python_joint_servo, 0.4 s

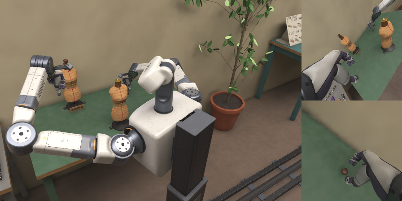R joints 91 38 -119 53 83 -37 42, 749 -394 847, 0 1 -100, 97 -25 -1, 45, tips 14 17 124, 24 77 126, 6 77 126, -10 40 66, -22 39 59. L joints 118 53 -87 97 106 -76 8, 540 200 1203, 0 0 -100, -77 64 0, 41, tips 15 -19 124, 24 -75 126, 7 -75 125, -10 -41 66, -21 -39 60. Torso joints 662. Base. Camera -481 627 1889, 56 -58 -59, -71 -70 1
right.servo_j([1.583, 0.669, -2.074, 0.929, 1.448, -0.641, 0.736])
right.gripper.move(0.045)
right.move_thumb(0.014, 0.017, 0.124)
right.move_index(0.024, 0.077, 0.126)
right.move_middle(0.006, 0.077, 0.126)
right.move_ring(-0.010, 0.040, 0.066)
right.move_little(-0.022, 0.039, 0.059)
left.servo_j([2.062, 0.930, -1.514, 1.698, 1.843, -1.333, 0.147])
left.gripper.move(0.041)
left.move_thumb(0.015, -0.019, 0.124)
left.move_index(0.024, -0.075, 0.126)
left.move_middle(0.007, -0.075, 0.125)
left.move_ring(-0.010, -0.041, 0.066)
left.move_little(-0.021, -0.039, 0.060)
torso.move(0.662)
base.move(0.000, 0.000, 0.000)

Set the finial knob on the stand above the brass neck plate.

right.servo_j([1.577, 0.664, -2.073, 0.916, 1.448, -0.636, 0.736])
right.move_index(0.024, 0.076, 0.126)
right.move_middle(0.006, 0.078, 0.126)
right.move_ring(-0.010, 0.041, 0.065)
right.move_little(-0.021, 0.039, 0.060)
